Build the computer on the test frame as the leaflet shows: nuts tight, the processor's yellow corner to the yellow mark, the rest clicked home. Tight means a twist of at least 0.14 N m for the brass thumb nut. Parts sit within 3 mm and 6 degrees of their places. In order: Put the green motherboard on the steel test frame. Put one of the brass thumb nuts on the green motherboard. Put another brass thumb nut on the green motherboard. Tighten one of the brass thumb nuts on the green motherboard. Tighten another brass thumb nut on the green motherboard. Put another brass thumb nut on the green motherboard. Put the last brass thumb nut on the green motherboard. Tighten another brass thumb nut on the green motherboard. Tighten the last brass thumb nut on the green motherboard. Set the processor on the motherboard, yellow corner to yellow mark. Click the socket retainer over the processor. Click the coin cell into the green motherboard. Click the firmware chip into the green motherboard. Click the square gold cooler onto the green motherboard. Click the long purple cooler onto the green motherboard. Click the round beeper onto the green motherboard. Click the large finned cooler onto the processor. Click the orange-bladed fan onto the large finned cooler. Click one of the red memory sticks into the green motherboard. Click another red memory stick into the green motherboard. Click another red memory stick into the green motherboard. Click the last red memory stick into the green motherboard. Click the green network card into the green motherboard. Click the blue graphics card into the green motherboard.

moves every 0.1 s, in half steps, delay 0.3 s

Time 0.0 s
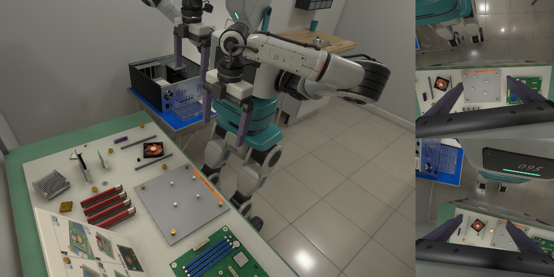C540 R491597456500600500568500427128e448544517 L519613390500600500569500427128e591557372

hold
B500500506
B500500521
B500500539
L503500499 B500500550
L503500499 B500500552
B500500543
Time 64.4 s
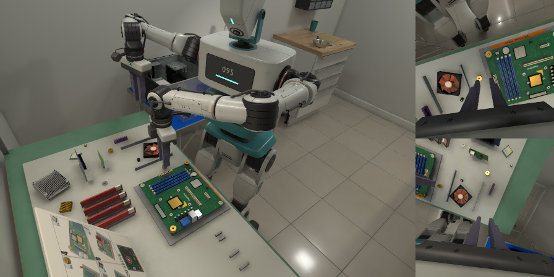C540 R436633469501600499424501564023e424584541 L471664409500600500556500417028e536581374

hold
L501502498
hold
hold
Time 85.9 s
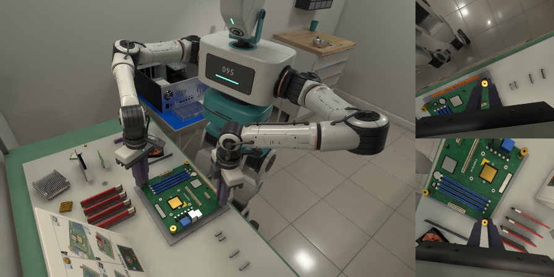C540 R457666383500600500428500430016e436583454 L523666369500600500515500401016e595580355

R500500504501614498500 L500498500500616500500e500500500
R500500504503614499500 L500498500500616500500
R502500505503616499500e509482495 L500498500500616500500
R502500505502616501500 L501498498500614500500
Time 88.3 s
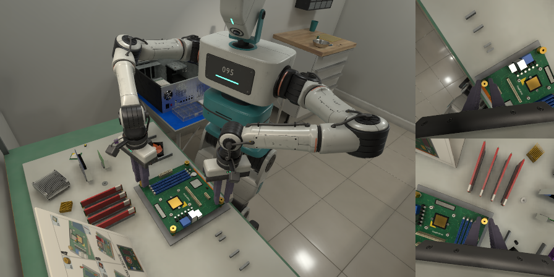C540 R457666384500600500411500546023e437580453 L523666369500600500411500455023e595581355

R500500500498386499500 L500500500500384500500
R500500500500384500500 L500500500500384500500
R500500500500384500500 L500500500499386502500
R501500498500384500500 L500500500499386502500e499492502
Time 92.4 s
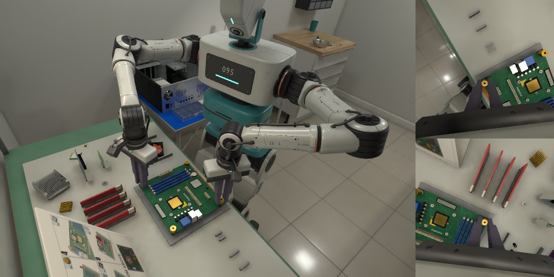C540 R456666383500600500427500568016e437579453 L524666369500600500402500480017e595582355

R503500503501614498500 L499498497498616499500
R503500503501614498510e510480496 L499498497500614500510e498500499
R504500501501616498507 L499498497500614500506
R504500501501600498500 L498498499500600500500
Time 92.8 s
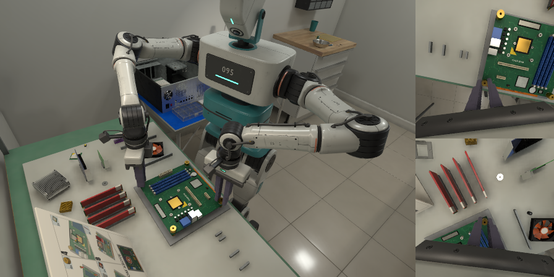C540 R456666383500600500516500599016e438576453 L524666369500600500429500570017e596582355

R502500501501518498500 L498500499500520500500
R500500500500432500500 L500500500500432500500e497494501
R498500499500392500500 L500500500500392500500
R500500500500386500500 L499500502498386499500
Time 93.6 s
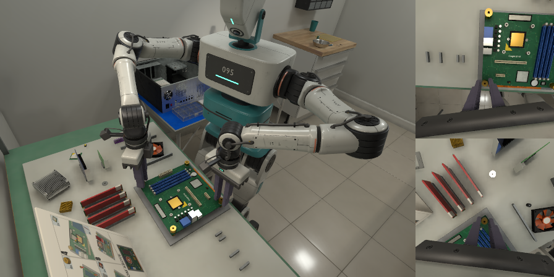C540 R457666383501600500489500599023e438577453 L524666369501600500413501549023e595582355

R500500500500384500500 L500500500500384500500e497492501
R500500500500386500500 L500500500500384500500
R500500500500386500500 L500498500500386500500
R500500500500384500500e497506503 L500500500500386500500e497496501
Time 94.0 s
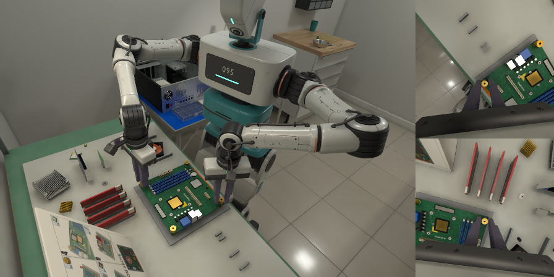C540 R457666383500600500417500555023e437580453 L524666369500600500407500464023e595581355

R500500500500384500500 L500500500500384500500
R500500500500386500500 L500500500500384500500
R500500500500386500500 L500500500500384500500e497492501
R500500500500386500500 L500500500500386500500
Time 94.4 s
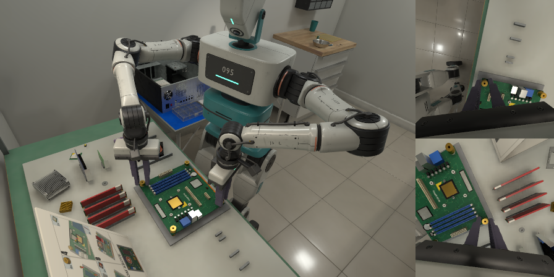C540 R457666383500600501402500483023e436582454 L524666369500600500457500410023e595580355

R500500500500384500500 L500500500499386502500
R500500500500384500500 L500500500500384500500
R500500500500386500500 L500500500500384500500e496496500
R500500500500386500500 L500500500500386500500
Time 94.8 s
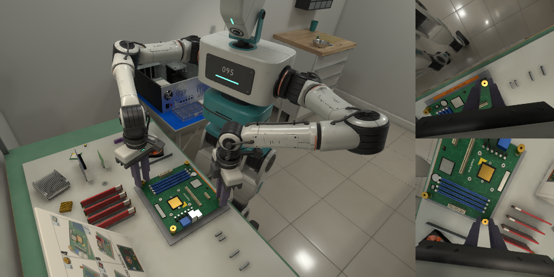C540 R457666383500600500459500409023e435585454 L524666369500600500551500414023e595580355

R500500500500384500500 L500500500499386502500e499492502
R500500500500384500500 L500500500500384500500
R500500500500386500500e500502500 L500500500500384500500
R498500499500386500486 L500500500500386500487
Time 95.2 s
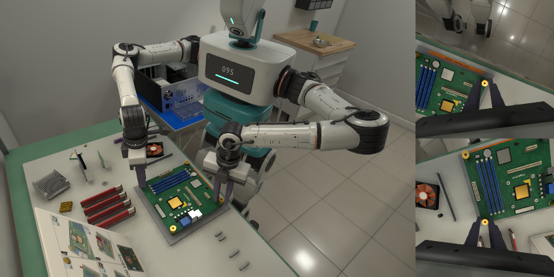C540 R457666383500600500544500410023e435586454 L524666369500600500599500483023e595579355

R500500500499384502500 L500500500499386502500e499492502
R500500500499400502500 L500500500499400502500
R500500500500482500500 L499500502500482500500
R500500500500568500500 L500500500500568500500
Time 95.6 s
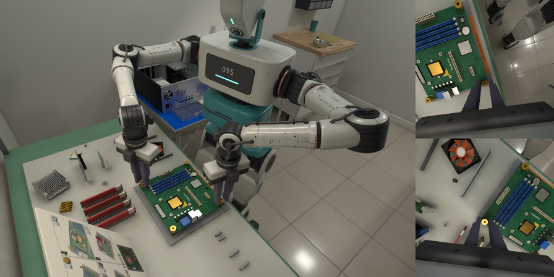C540 R457666383500600500597500475023e434587454 L524666369500600500577500564023e594578356

R500500500500608500500 L500500500500608500500e500502500
R500500500501614498500 L500500500501614498493
R500500500501616498500e503488499 L500500500501614498500
R500500500500616500500 L500500500501616498500
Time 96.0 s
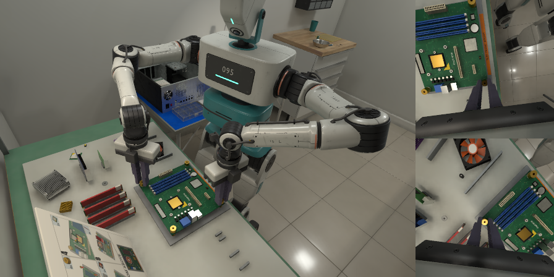C540 R457666383500600500587500450017e434587454 L524666369500600499591500541016e595578356

R499500502500614500500 L500500500501616498500e498502499
R499500502500614500500 L500500500501614498500
R499500502500616500500 L500500500501614498500
R499500502500616500500 L500500500500616500500e500500500
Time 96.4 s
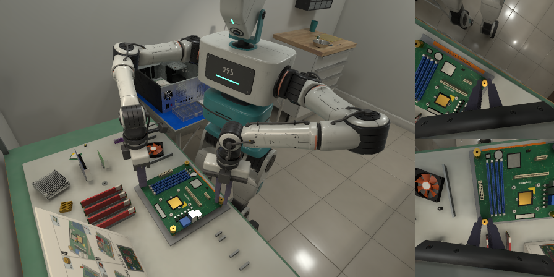C540 R457666383500600500518500402017e435585454 L524666369500600500590500457016e595579355

R499500502500616500500 L500500500500616500500
R499500504500616500500 L500498500500616500500
R499500504500614500500 L500498500500614500500e500502500
R500500504501614498500 L500498500500614500500
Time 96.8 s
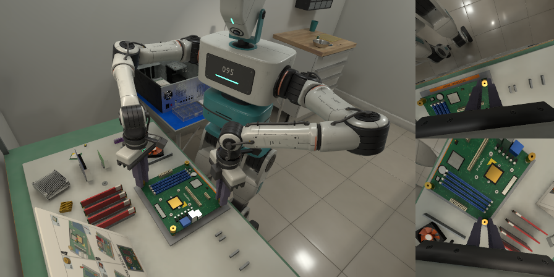C540 R457666383500600500436500423017e435584454 L523666369500600500526500403016e595580355

R500500504503616499500 L500498500500616500500
R500500504503616499500e506484496 L501498498500616500500e499500502
R500500504503614499500 L501498498500616500500
R502500505503614499500 L501498498498614499500
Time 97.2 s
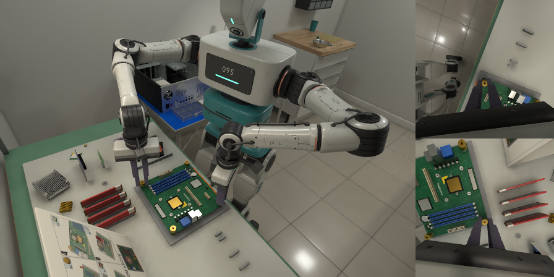C540 R457666383500600499400500499017e436582454 L523666369500600500443500418016e595581355

R502500505501616498500 L501498498498614499500e500500500
R502500505501616498500 L501498498498616499500
R503500503501614498500 L501498498501616498500
R503500503501614498500 L501498498501614498500e500498500
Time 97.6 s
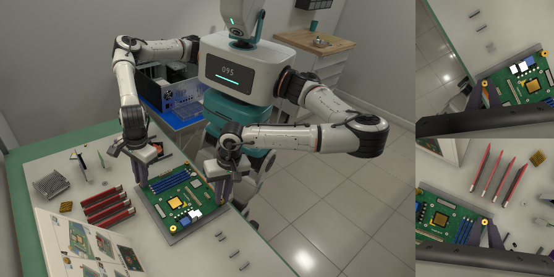C540 R456666383500600500435500576017e437579453 L524666369500600500400500491016e595581355

R503500503501616498500 L501498498498614499500
R501500503503616499510e510482496 L500498500498616499510
R501500503503616499506 L500498500500618500507
R501500503502608501500 L500498500500610500500
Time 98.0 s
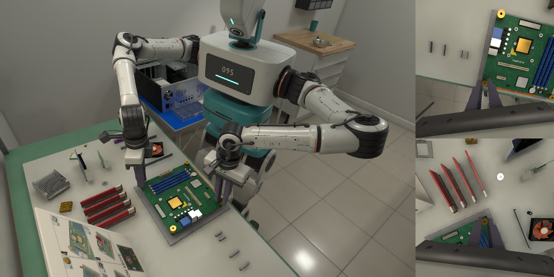C540 R457666383500600499516501599016e438576453 L524666369500600500428501570016e595582355

R501500503502568501500 L500500500500568500500
R501500503500526500500 L500500500500524500500
hold
hold
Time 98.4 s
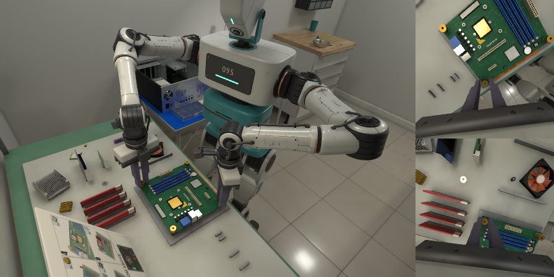C540 R457666383500600500577500564022e440573452 L523666369500600499492501600023e596583355

hold
hold
R500500500500454500500 L500500500500456500500e497492501
R500500500500410500500 L500500500500410500500
R500500500500394500500 L500500500500394500500
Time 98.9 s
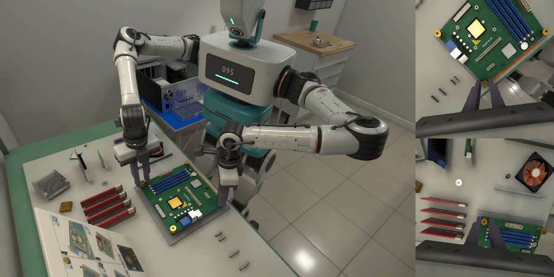C540 R457666383500600500578500562022e440573452 L524666369500600499494501600023e596583355

R500500500500394500500 L500502500500394500500e500494500
R501500498500394500500 L500500500500394500500
R500500500500394500500 L499498502500394500500
R498500499500394500500 L500500500500394500500
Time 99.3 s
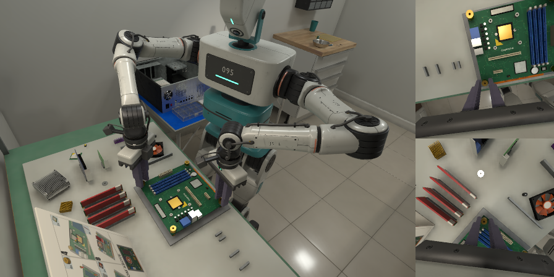C540 R457666384500600500526500597022e438575453 L524666369500600500436501577023e595582355

R500500500499392502500 L500502500499394502500e502496501
R500500500499392502500 L500500500497392501500
R500500500500394500487 L500498500500392500487
R500500500500394500500e497506501 L500500500500394500500e497494501
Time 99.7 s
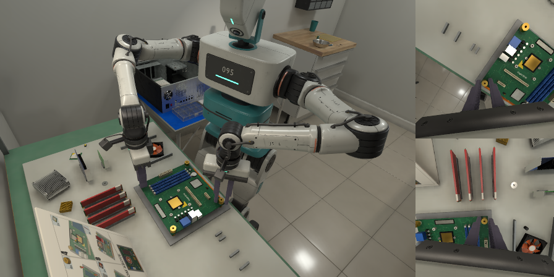C540 R457666383500600501440500580022e437579453 L523666369500600500400500498023e595582355

R498500499500408500500 L500502500500408500500
R500500500500484500500 L500500500500484500500
R500500500500562500500 L500498500500562500500
R500500500500600500500 L500498500500598500500e500500500
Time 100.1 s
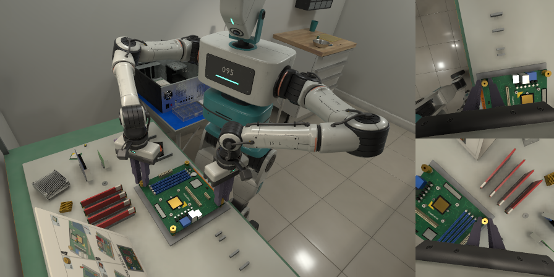C540 R457666383500600500401500516017e436581454 L524666369500600499429500429017e595581355

R500500500500608500500 L500500500501606498493
R500500500500608500500 L500500500501608498500
R500500500500608500500 L500500500500610500500e500502500
R497500501500608500500 L500500500500608500500
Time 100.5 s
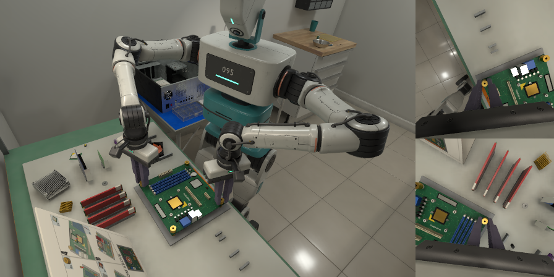C540 R457666383500600501428500569017e437580453 L524666369501600500402500481017e595581355

R499500502500608500500 L500500500500608500500
R499500502502608501500e510480496 L502500501500610500500e501500503
R501500503503610499510 L502500501500610500510
R501500503501610498505 L500500500501608498506
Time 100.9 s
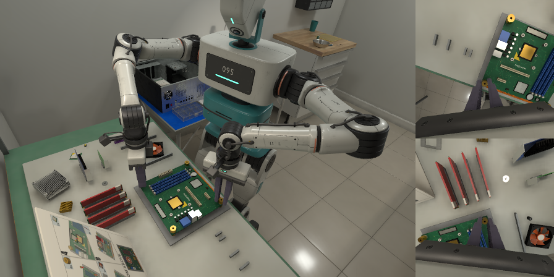C540 R457666383500600500490500600016e437578453 L523666369500600499413501549017e595582355

R499500502500592500500 L500500500501592498500
R501500503502514501500 L500500500500514500500e500498500
R502498501502430501500 L500500500500430500500
R500500500500390500500 L500500500500392500500e497492501
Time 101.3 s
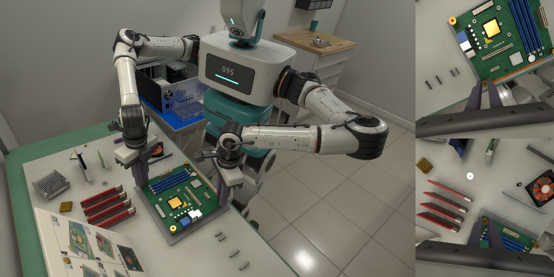C540 R456666383500600499564500577016e439574453 L524666369501600500475501597017e595582355

R498502499500384500487 L500500500499384502487
R500500500500384500500 L500498500499384502500
R501500503500390500500 L500498500500390500500e500496500
R501500503500430500500 L500500500500430500500
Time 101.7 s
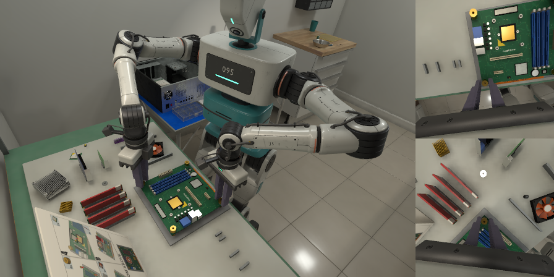C540 R456666383500600500509500600017e438577453 L524666369500600500425500566017e595582355

R501500503500474500493 L500500500498476499493
hold
hold
R501500503500536500500 L500500500501536498500
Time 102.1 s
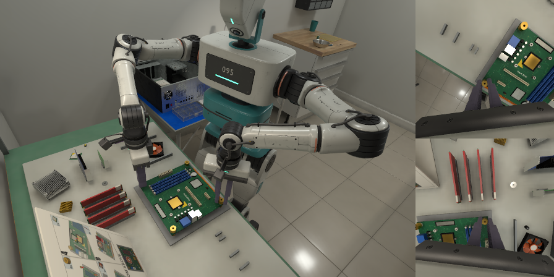C540 R457666383500600500459500591016e437579453 L524666369500600499402500519016e595581355

R501500503500574500500 L500500500501572498500
R500500500500500500500 L500500500500500500500
hold
hold
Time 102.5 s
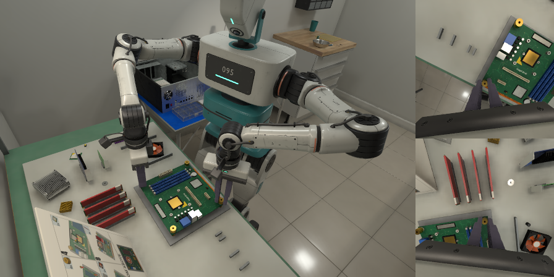C540 R457666383500600499483501598016e437578453 L523666369501600499410501543017e595582355

hold
hold
R500500500500506500500
R500500500500544500500
R500500500500588500500
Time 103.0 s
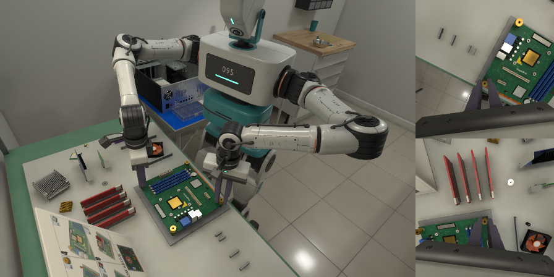C540 R457666383500600500468500595016e437578453 L524666369500600499404501528016e595582355

R500500500500492500500
hold
hold
hold
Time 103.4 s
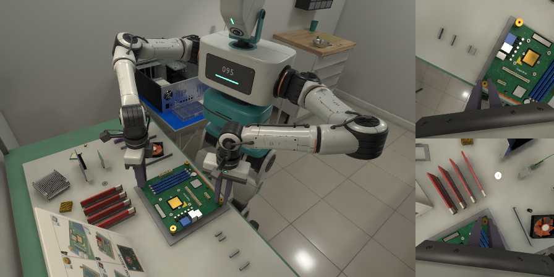C540 R457666383500600500486500599016e437578453 L524666369500600499404501528016e595582355

hold
R500500500500500500510 L500500500500500500510
R500500500500500500507 L500500500500500500507
hold
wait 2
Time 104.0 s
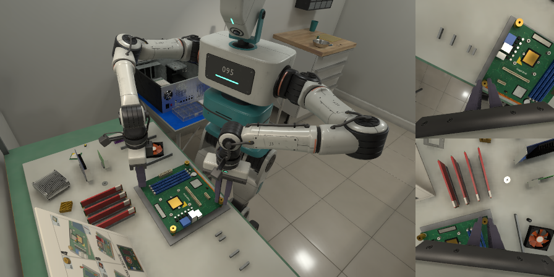C540 R457666383500600500477500597016e437579453 L524666369500600499404501528016e595582355

hold
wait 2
R500486500 L500492500
R495472502500504500500 L504482500
R468468515500520500500 L525466497
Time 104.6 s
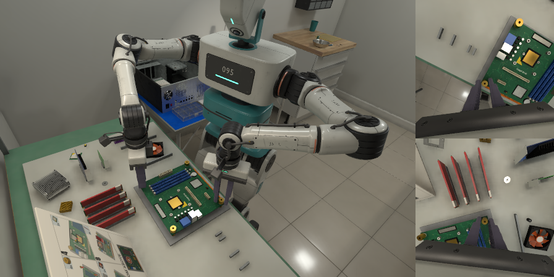C540 R457666383500600500477500597023e437579453 L524666369500600499404501528023e595582355

R438470531500540500512 L547454495500498500500
R416474542500554500500 L565446494500496500500
R407480549500560500500 L575444491500496500534
R403484549500562500500 L577446490501496498500
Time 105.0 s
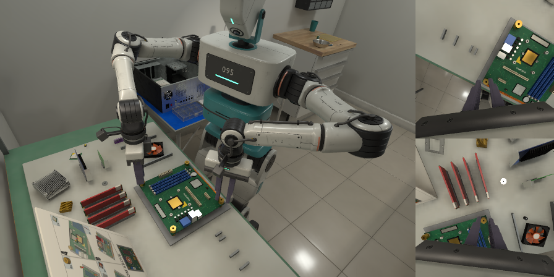C540 R452661385500600500488500599023e434575458 L527661368500600499404500528023e602580356

R403484549501564498500 L579446491501496498540
R403484549501564498500e479486547 L582446490501496498540
R403484547502562501500e484488545 L584448489501496498540
R403484547501562503500 L584450489501496498539
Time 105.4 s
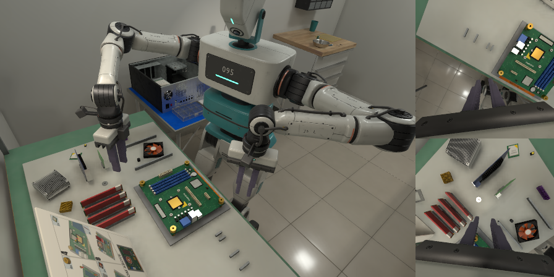C540 R434656394500600499527501596035e427573468 L541650366500600499403500525023e616580361

R403488549502564501500 L582452490501496498500
R403490549500564500500 L577458490501496498500
R403500547500562500500 L568468491
R414526543502554501500 L543482496501498498500
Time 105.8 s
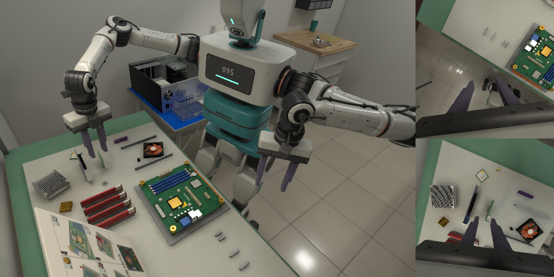C540 R410653406500600500573500568035e422571480 L561637364499600499402500522063e637585372

R427554535502546501500
R442572526499536502500
R458574520499526502500
R478556511500514500500
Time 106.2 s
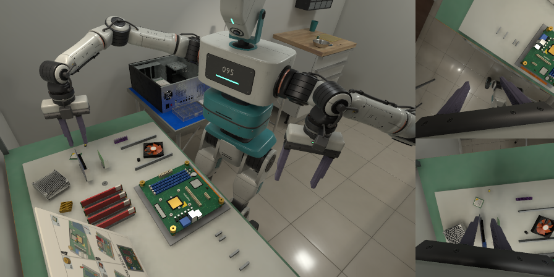C540 R391655416500600500595500530035e420576484 L573631363499600500402499520090e643589378

R495534502
R501516498
R500506500
hold
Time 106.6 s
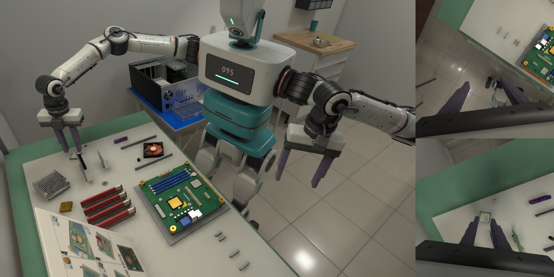C540 R383669420501600500599499513035e419583483 L573631363500600500402500520090e642589377

hold
hold
R501508503499500502500
R500516504
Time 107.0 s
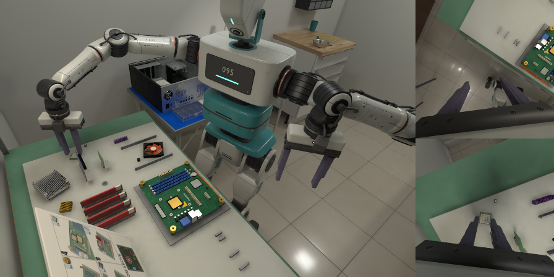C540 R383671420500600500599500514035e419583483 L573631363500600500402500520090e642589377

R500516504
R499514502
R500510500
R501504498500502500500
